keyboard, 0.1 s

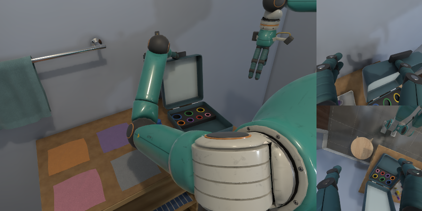R 374 322 742, 0 100 -1, -58 -1 -81, 126, tips 0 -75 145, 12 74 146, -12 74 147. L -3 314 885, 2 49 87, 100 -6 1, 124, tips 0 71 145, 12 -70 147, -12 -70 147. Camera 593, -3 54 84, 100 5 0

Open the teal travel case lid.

L> a1 w2 x2
